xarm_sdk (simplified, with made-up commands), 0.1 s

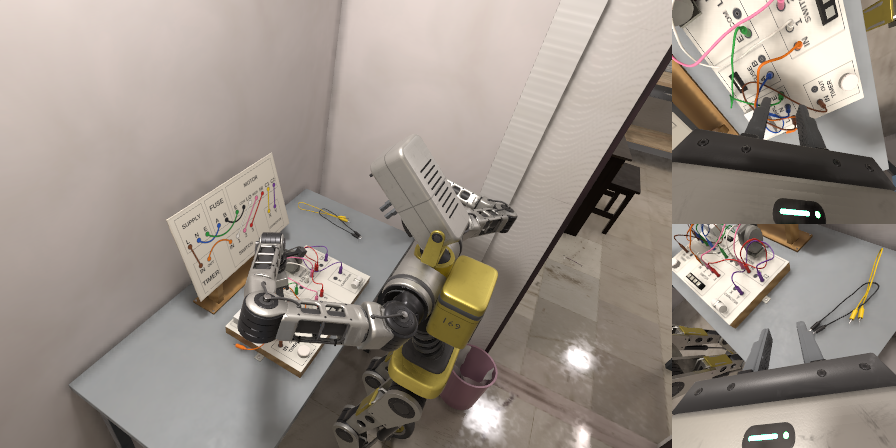R 306 -401 1019, 49 57 -66, 76 -65 0, 36. L 410 148 1002, -6 -10 -99, -76 65 -1, 36. Base. Camera -43 828 1960, 31 -71 -63, -86 -49 12
right.set_servo_cartesian([306.5, -401.4, 1018.6, 179.7, -49.0, 50.0])
right.set_gripper_position(275)
left.set_servo_cartesian([410.3, 148.0, 1002.3, -179.2, -6.6, -130.6])
left.set_gripper_position(281)
base.move(0.0, 0.0, 0.0)

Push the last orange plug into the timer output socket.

right.set_servo_cartesian([306.5, -401.5, 1018.3, 179.7, -48.9, 50.0])
left.set_servo_cartesian([414.6, 192.1, 1002.3, -179.3, -1.1, -147.1])
